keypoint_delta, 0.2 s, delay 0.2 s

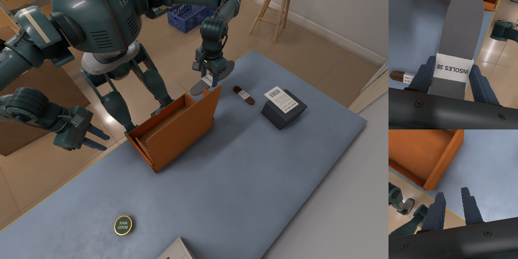R -285 537 249, 43 90 -3, -6 -1 -100, 26. L 53 568 534, 0 100 1, -66 -1 75, 52. Base. Camera 1476, -1 88 48, 100 1 0

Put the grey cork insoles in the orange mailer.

R500500500500500500500500500 L428502453503500495496499501 B500500500
